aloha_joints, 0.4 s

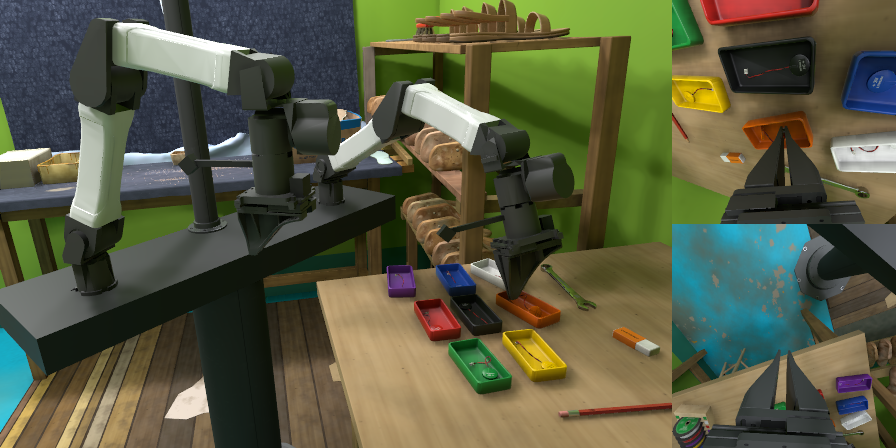R joints 25 21 83 76 90 0, 353 -165 162, 0 -1 -100, -42 91 -1, 10. L joints 10 62 46 53 90 64, 612 164 30, 33 -6 -94, -76 57 -30, 3. Camera 946 -594 449, -66 67 -34, 73 68 -5
[0.170, 1.075, 0.810, 0.918, 1.565, 1.124, 0.04, 0.434, 0.365, 1.447, 1.330, 1.576, 0.004, 0.13]

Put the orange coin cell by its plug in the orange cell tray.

[0.168, 1.133, 0.735, 0.977, 1.567, 1.119, 0.24, 0.434, 0.365, 1.447, 1.330, 1.576, 0.004, 0.13]
